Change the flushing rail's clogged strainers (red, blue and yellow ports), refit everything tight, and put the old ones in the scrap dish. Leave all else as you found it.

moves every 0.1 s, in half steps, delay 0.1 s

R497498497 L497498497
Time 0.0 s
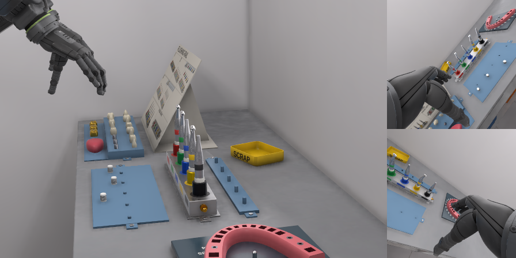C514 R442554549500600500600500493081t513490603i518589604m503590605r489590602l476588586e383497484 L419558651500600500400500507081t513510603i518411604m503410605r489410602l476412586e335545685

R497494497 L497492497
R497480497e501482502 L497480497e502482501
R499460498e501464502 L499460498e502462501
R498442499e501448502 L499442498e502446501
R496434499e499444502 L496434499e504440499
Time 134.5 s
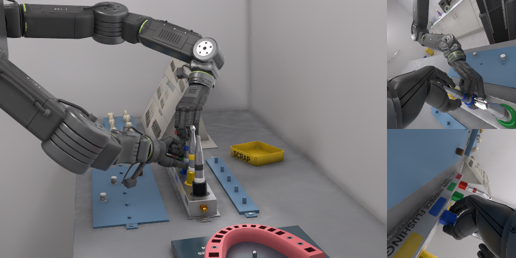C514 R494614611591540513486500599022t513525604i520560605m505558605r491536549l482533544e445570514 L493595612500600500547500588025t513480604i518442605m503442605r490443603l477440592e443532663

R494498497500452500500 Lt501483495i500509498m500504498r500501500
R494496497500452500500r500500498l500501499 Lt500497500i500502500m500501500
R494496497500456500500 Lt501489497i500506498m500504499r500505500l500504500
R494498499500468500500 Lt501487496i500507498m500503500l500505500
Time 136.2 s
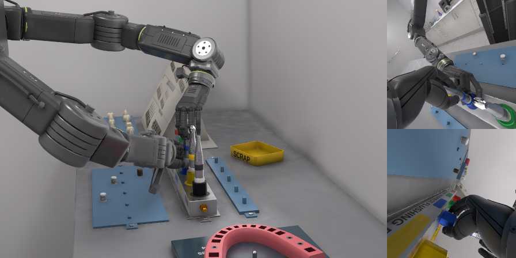C514 R494614612577541548447500585026t512522605i520561605m505559606r491536547l481535543e446566508 L493595612500600500547500588010t512472604i517448605m504450604r490452603l477451592e442538664

R496498499500512500500t500500499i500503500 L496498499500454500500i500510497m500503499r500501500l500501500e486492542
R496498501500520500500t501498500i500504500m500504500 L496498499500428500500t503483494i499510497
R496498501500526500500t501490500i500508500m500507500r500498503l500499503 L494496499500400500500i499511497
R496498501500530500500t501489500i500505500r500499503 L496498499500380500500t505484494e465454579
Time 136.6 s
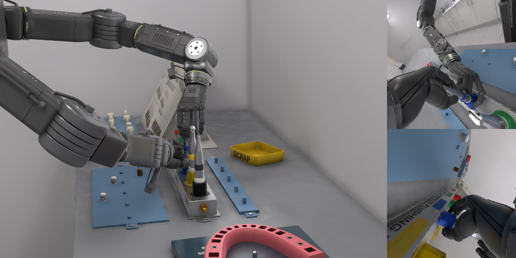C514 R494614612581541543453500588032t512520604i520565605m505562606r491536547l481535543e446566508 L493595612500600501521499598008t510471603i518449605m503452604r490453603l477451592e440537670

R498498502500530500500t500492500i500502500m500502500r500498506l501498505e505502515 L496498497498376498500i499510497
R498498502500528500500t500498500i500498500r500500504l500500503 L496498497498384498500t506483494i498510496
R498498500500526498500t500502500i500497500r500500502 L496498497496394499500t506483494
R500500500500524500500r500500502l500500501 L496498497496402499500e503414482
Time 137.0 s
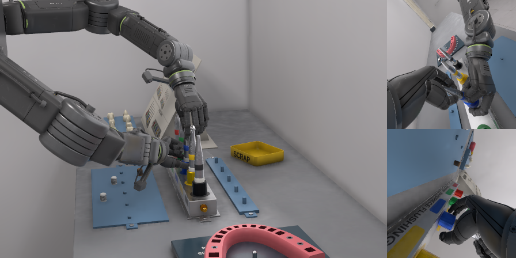C514 R493614612586541529468500595044t513511604i520568605m505566606r491535553l482533548e446566510 L493595612501600502456498590008t510471603i518449605m503452604r490453603l477452592e435527681

R498500500500524500500l501500501 L496498497496406501500t507483494i499511496e502462490
R498500502500524500500 L497498495498408500500
R498498502498526500500r500500501l501500501 L498498498498396500500
R498498502498528500500r500500501 L498498498500380498500
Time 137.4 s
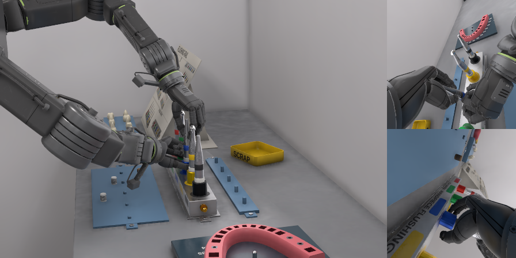C514 R494614612589541517481500598041t513513604i520566605m505566606r492534554l482534549e446568512 L493595612499600501417499556008t511471603i518448605m503451604r490453603l477452592e435517680

R498496502500530500500 L501498496500366498500e529530450
R496498501500532500500r500499501l500499501 L501498496500360498500e539514422
R498498502500534498500 L501500496500358498500e545486388
R498500502500534498500 L500500498502358498500e541458363
